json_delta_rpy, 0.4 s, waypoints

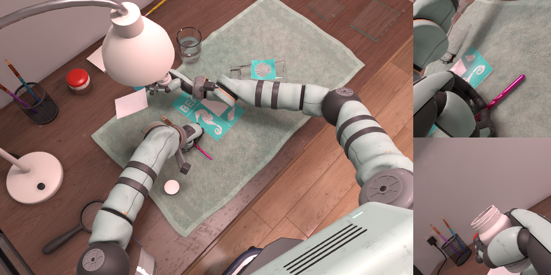R 678 -154 873, 27 96 -5, 96 -27 6, 0, tips 14 45 98, 18 51 102, 4 33 100. L 523 -156 763, 0 0 -100, -9 100 0, 0, tips 15 -31 90, 16 -46 92, 6 -37 58. Camera 236 84 1658, 28 -29 -92, -71 -71 0

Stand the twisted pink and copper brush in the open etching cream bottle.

{"right": {"position": {"x": 0.1, "y": -0.1, "z": 0.0}, "thumb": {"thumb_x": 1.1, "thumb_y": 25.6, "thumb_z": -16.5}, "index": {"index_x": -0.4, "index_y": -8.4, "index_z": -3.4}, "middle": {"middle_x": 1.9, "middle_y": -13.6, "middle_z": -9.4}}, "left": {"position": {"x": 0.5, "y": -0.7, "z": 3.1}, "thumb": {"thumb_x": 0.9, "thumb_y": -5.6, "thumb_z": -2.5}, "index": {"index_x": 1.1, "index_y": 5.6, "index_z": -3.0}, "middle": {"middle_x": 0.0, "middle_y": 0.0, "middle_z": -3.9}}}
